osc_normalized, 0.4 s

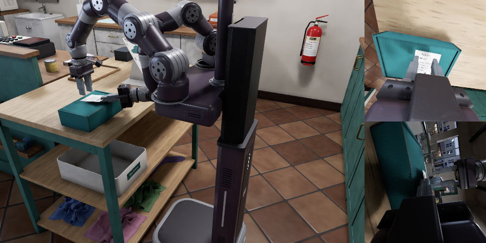R 441 102 91, 89 44 -12, 13 -1 99, 0. L 535 110 116, -1 0 -100, 2 -100 0, 35. Base. Camera -360 971 602, 38 -79 -49, -90 -43 0

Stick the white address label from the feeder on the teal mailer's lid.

[0.003, -0.002, 0.001, 0.000, 0.000, 0.000, 1.00, -0.002, 0.001, -0.081, 0.000, 0.000, 0.000, 0.26, 0.000, 0.000, 0.000]
